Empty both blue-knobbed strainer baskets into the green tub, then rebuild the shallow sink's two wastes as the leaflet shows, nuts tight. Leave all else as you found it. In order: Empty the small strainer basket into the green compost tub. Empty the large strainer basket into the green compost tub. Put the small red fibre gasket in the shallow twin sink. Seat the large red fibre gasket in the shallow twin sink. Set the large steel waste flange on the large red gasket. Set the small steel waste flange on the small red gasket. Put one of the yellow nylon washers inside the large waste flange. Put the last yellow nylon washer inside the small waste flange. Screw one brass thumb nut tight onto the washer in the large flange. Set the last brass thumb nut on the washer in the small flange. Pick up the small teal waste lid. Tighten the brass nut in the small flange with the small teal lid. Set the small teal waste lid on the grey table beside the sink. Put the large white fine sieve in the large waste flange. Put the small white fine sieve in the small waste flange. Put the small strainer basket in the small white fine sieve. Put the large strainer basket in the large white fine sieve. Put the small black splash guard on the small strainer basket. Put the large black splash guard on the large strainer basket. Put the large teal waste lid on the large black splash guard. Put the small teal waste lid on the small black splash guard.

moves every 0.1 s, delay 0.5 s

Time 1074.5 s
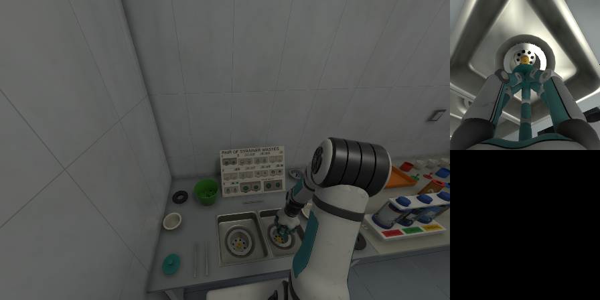C535 R577696353500600500495500400014t500486646i514494645m511511647r493513646l486497645e558547305

hold
hold
R500494500500499500500
R500488501500498500500
R501480506500496500500
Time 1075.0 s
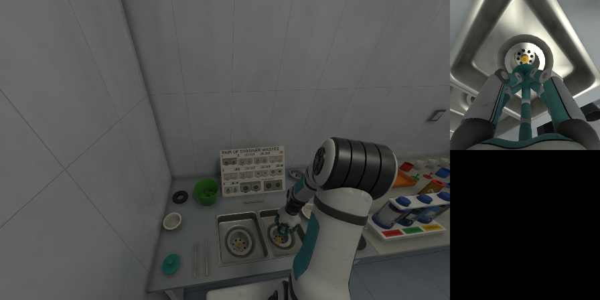C535 R577694353500600500495500400014t500486646i514494645m511511647r493513646l486497645e557545302

R503475514500494500500
R505480527500492500500
R507488540500490500500
R509495548500489500500
R509499550500488500500
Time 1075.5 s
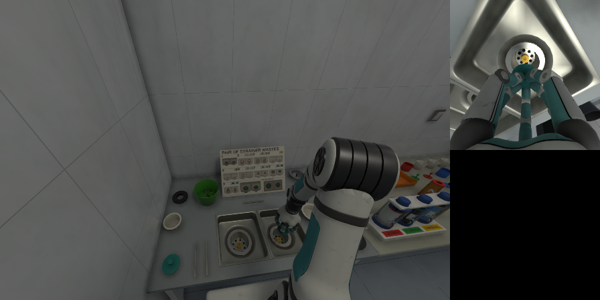C535 R577692354500600500497500400014t500486646i514494645m511511647r493513646l486497645e557544300

R509501548500489500500
R508501545501490500500
R506501536501492500500
R504502525501494500500i461513463r523465462l539512463
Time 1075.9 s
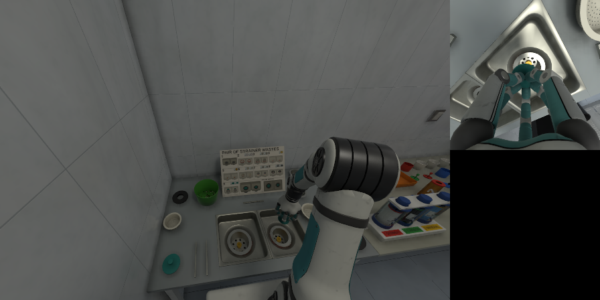C534 R579683366500600500509500400014t500486646i514494645m511511647r493513646l486497645e556545302

R503507513
R501512504500499500500
R500512500
R500509499
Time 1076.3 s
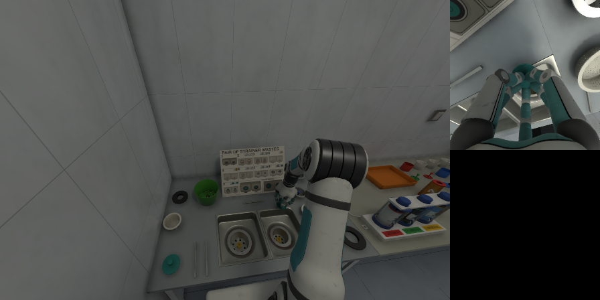C535 R583684387500600499525499403014t500486646i514494645m511511647r493513646l486497645e559553314

R500504499501500500500
R500501499
hold
hold
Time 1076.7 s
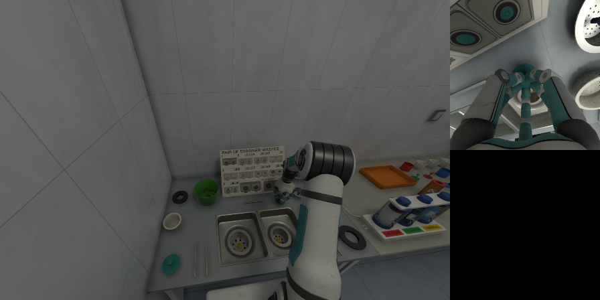C535 R584686394500600500531500405014t500486646i514494645m511511647r493513646l486497645e560559320

R500499499
hold
hold
hold
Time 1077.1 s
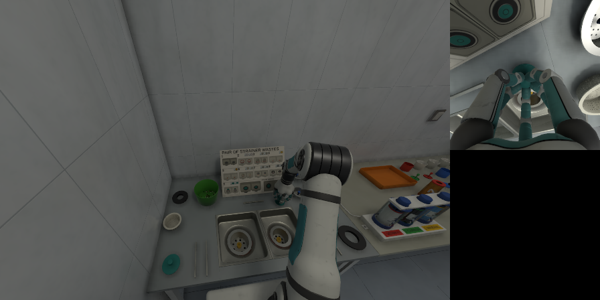C535 R584690395500600500531500405014t500486646i514494645m511511647r493513646l486497645e561560321

Rt500521487i473509481m481475479r516476480l527508481
Rt500504498i495502497m496495497r503495497l505502497
Rt500499500i500500499m500500499r499500500l499500500
Ri500500499m500500499
Rt500500499i500500499m500500499r500500499
Rt500500499r500500499l500500499
Rt500497499i503499499m501502499r498503499l497499499
Rt500494500i506499500m503506499r495504500l494497500
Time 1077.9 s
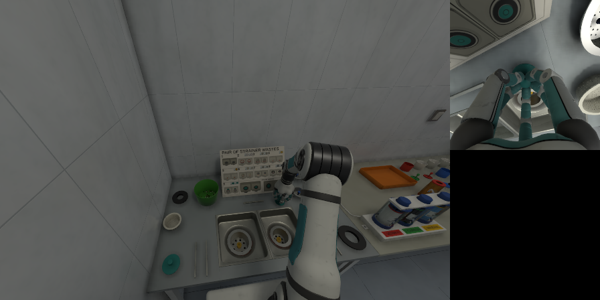C535 R584689394500600500531500405015t500485647i515494646m511512647r493514646l485497646e561559321

Rt500494500i507499501m503507500l493497501
Rt500497500i504500501m501504500l497498501
Ri500500501r498500501
Rm499500500
Ri499500500
hold
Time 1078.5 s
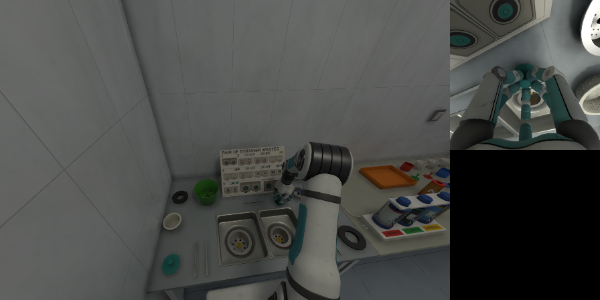C535 R584690394500600500531500405024t500480646i519493645m513515646r490517646l481495645e561560321

hold
R501495499
R502491498500498500500t500498500i503499500m501502500r499502499l498499500
R504489497500495500500t500494500i506498500m503505500r497505499l494498500
R505489496500491500500t500491500i509497500m505507500r495508500l491497500
R508492494500487500500t500489500i510497500m506509500r493509500l489496500
R510494493500485500500t500489500i511497500m507509500r493509500l489496500
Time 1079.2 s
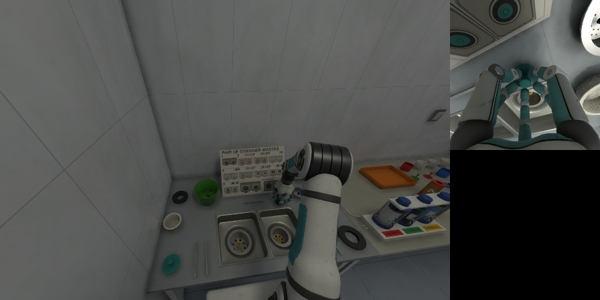C535 R584689394500600500531500405031t500477646i522493646m514519646r486519647l478493646e561560321

R511496493500484500500t500489500i511496500m507510500r493509500l489496500
R511496493500483500500t500489500i512496500m507510500r493510500l489496500
R511496492500482500500t500489500i512496500m507510500r493510500l489496500
R511496492500482500500t500489500i511496500m507509500r493510500l489496500
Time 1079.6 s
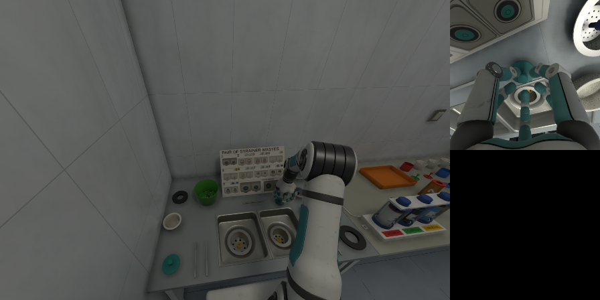C535 R586685393500600500538500408040t500472646i526491646m516523646r484522646l474492646e561558319

R511496493500483500500t500489500i511497500m507509500r493510500l489496500
R511495493500483500500t500490500i510497500m506508500r494508500l490497500
R511495493500483500500
R511496492500483500500
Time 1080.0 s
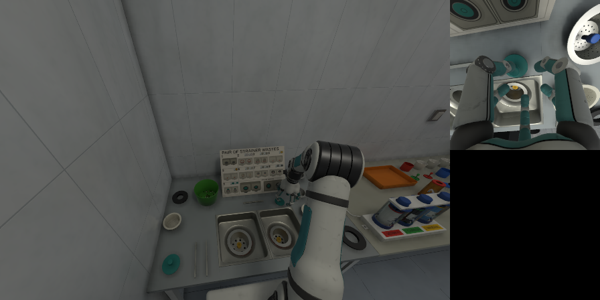C535 R590684391500600500560500420068t500458646i539487646m524534646r476533646l461487646e562556317

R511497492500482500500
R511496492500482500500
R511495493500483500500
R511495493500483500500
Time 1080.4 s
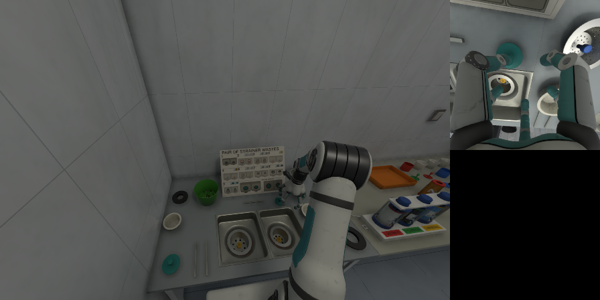C535 R595682388500600500579500439095t500444646i552483646m532545647r467545646l448483646e564555315

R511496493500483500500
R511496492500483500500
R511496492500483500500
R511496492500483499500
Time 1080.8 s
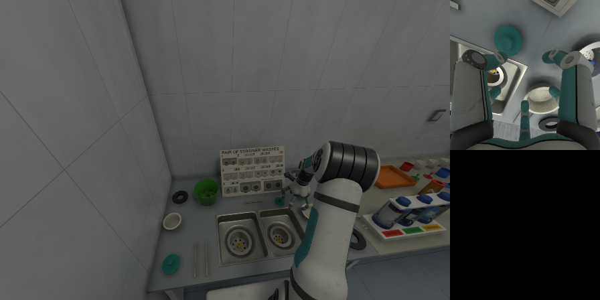C535 R600681385500600500593500463101t500441646i556482646m534547646r466547646l445482646e566554313

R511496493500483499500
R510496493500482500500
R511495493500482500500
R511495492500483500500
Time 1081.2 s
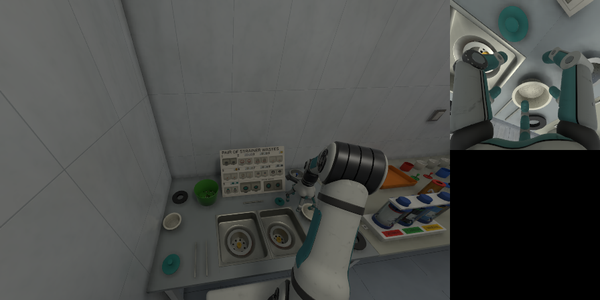C535 R605679382500600500599500488101t500441646i556482646m534547646r466547646l445482646e568554311

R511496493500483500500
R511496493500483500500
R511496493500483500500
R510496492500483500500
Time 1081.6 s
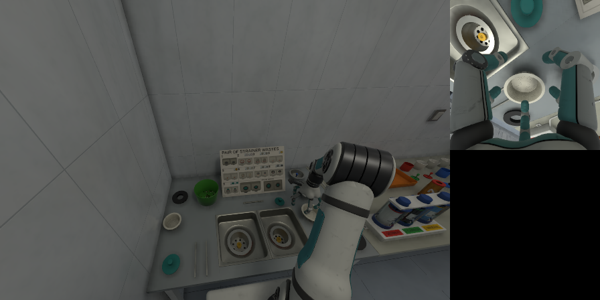C535 R610678379500600500599500515101t500441646i556482646m534547646r466547646l445482646e569553309

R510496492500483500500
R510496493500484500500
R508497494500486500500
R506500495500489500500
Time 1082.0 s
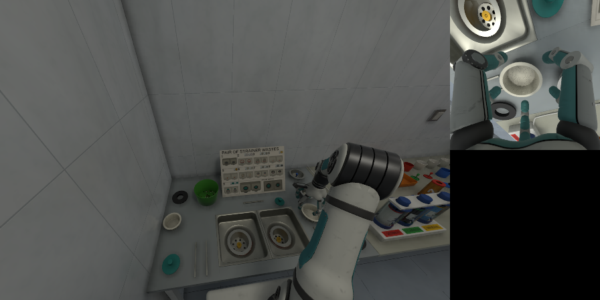C535 R615676376500600500591500541101t500441646i556482646m534547646r466547646l445482646e571552307

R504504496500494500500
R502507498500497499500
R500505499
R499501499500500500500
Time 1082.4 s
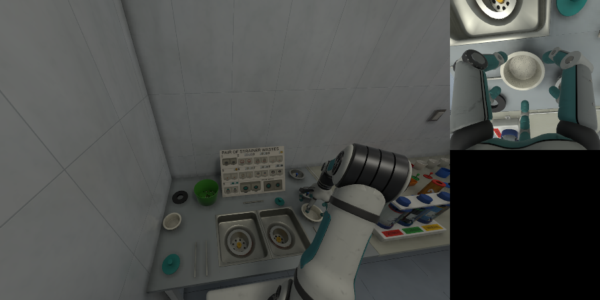C535 R620675373500600500578500563101t500441646i556482646m534547646r466547646l445482646e572552306

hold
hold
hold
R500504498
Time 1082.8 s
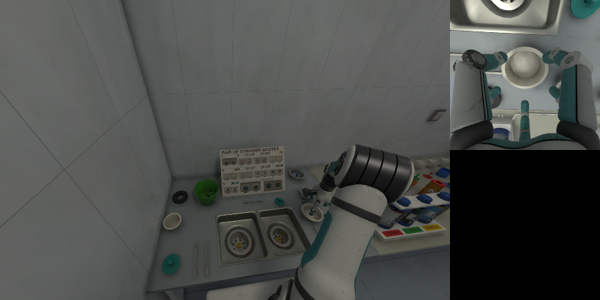C535 R622677372500600500570500572101t500441646i556482646m534547646r466547646l445482646e573553306

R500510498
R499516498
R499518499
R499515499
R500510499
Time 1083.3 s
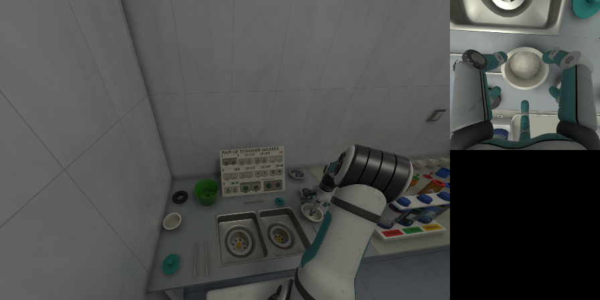C535 R622677372500600500570500572101t500441646i556482646m534547646r466547646l445482646e574553306

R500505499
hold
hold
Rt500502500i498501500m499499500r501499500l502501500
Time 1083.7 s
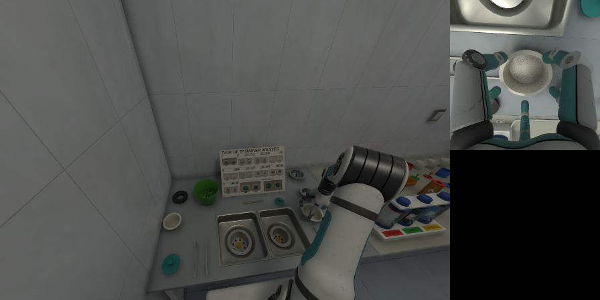C535 R621684372500600500570500572101t500441646i556482646m534547646r466547646l445482646e575555309

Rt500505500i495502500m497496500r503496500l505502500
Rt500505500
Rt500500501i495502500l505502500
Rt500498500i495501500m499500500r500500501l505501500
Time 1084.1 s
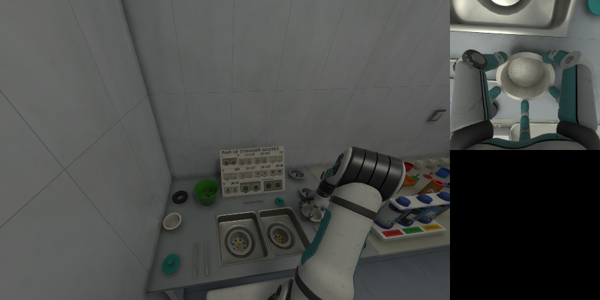C535 R622686372500600500570500572101t500441646i556482646m534547646r466547646l444482646e576557310

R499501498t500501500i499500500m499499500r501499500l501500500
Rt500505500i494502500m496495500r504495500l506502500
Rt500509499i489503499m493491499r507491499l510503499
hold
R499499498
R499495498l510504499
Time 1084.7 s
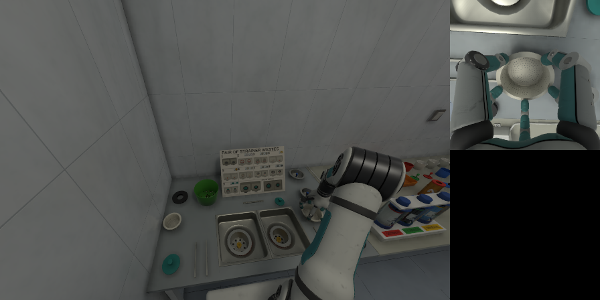C535 R622686372500600500570500572096t500443647i553483646m533545646r467545646l448483646e576557310

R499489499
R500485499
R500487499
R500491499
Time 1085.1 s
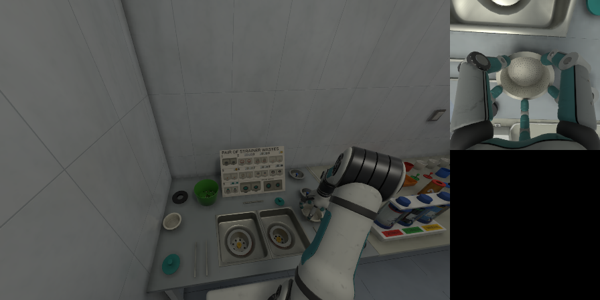C535 R622686372500600500570500572092t500448646i553483646m533545646r467544646l448483646e576556310

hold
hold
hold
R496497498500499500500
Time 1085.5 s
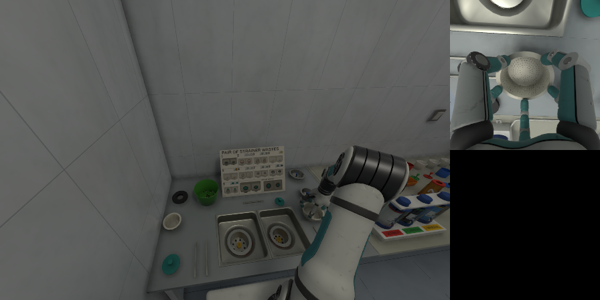C535 R622682372500600500570500572092t500448646i553483646m532544646r467544647l448482647e575555308

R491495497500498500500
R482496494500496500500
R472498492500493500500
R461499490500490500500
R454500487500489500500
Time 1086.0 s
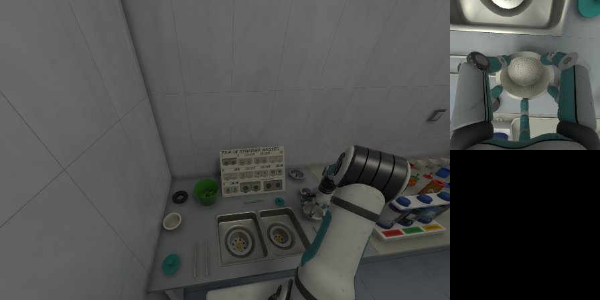C535 R622681372500600500570500572092t500448646i553483646m532544646r467544647l448482647e575554307

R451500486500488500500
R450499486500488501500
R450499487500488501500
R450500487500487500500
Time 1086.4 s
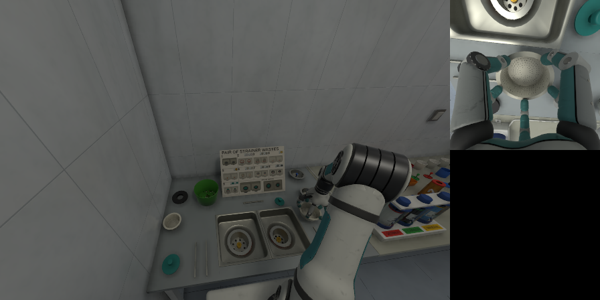C535 R614680370500600500565500576092t500448646i553483646m532544646r467544647l448482647e570551305

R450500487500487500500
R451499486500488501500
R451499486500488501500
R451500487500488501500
